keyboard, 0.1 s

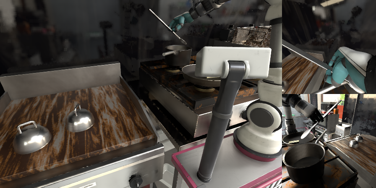R 174 96 964, -59 74 -32, -44 3 90, 6, tips 17 32 107, 18 60 108, 6 45 63, -10 43 56. Camera 497, 0 46 89, 100 1 0

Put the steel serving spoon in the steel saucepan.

> a2 w22 x6
